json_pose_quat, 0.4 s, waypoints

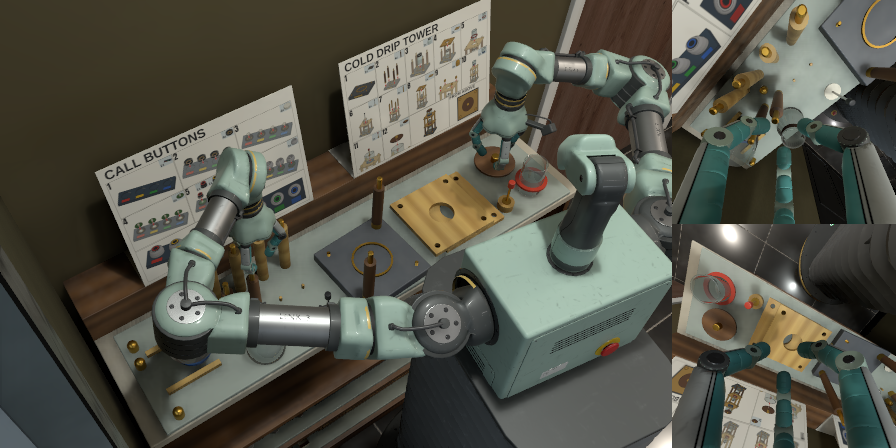R 417 -160 249, 0 0 -100, -14 99 0, 36, tips 0 -26 146, 23 13 146, -23 13 147. L 394 390 227, 0 -1 -100, -5 -100 1, 36, tips 0 26 146, 23 -13 147, -22 -13 146. Base. Camera -392 571 1345, 56 -25 -79, -41 -91 0
{"right": {"position": [0.417, -0.160, 0.249], "rotation": [0.000, -0.072, 0.997, 0.000], "gripper": 0.036, "thumb": [0.000, -0.026, 0.146], "index": [0.023, 0.013, 0.146], "middle": [-0.023, 0.013, 0.147]}, "left": {"position": [0.394, 0.390, 0.227], "rotation": [0.006, 1.000, -0.027, -0.001], "gripper": 0.036, "thumb": [0.000, 0.026, 0.146], "index": [0.023, -0.013, 0.147], "middle": [-0.022, -0.013, 0.146]}, "base": [0.000, 0.000, 0.000]}

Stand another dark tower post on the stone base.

{"right": {"position": [0.418, -0.159, 0.247], "rotation": [-0.001, -0.072, 0.997, -0.001], "gripper": 0.037, "middle": [-0.023, 0.013, 0.146]}, "left": {"position": [0.400, 0.404, 0.140], "rotation": [-0.001, 0.999, 0.043, 0.001], "middle": [-0.021, -0.013, 0.146]}}
